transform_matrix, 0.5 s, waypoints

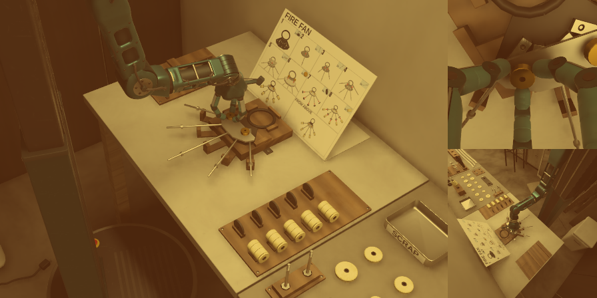R 421 124 67, 0 -1 -100, -53 -85 1, 27, tips 0 -23 152, 18 11 152, -19 11 152. Base. Camera 13 -1200 1324, 20 67 -71, 96 -27 1
matrix: 0.848 -0.529 -0.003 0.421 -0.530 -0.848 -0.007 0.124 0.001 0.008 -1.000 0.067; gripper: 0.027; thumb: 0.000 -0.023 0.152; index: 0.018 0.011 0.152; middle: -0.019 0.011 0.152
base: 0.000 0.000 0.000

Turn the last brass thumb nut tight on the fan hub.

matrix: 0.806 0.592 0.000 0.422 0.592 -0.806 -0.004 0.124 -0.002 0.003 -1.000 0.066; gripper: 0.032; thumb: 0.000 -0.024 0.153; index: 0.021 0.012 0.153; middle: -0.021 0.012 0.152
